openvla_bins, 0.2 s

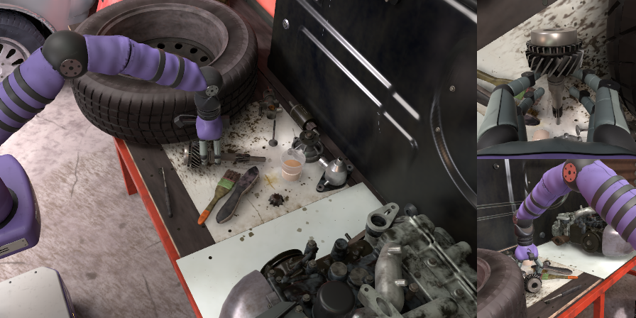R -77 -16 1388, 0 68 73, -5 -73 68, 42, tips 18 -29 147, 18 29 147, -18 29 147, -18 -29 147. Camera 1779, 0 -68 -74

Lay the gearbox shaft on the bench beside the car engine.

128 132 131 128 128 128 66 128 131 128 128 125 128 128 125 128 128 131 128
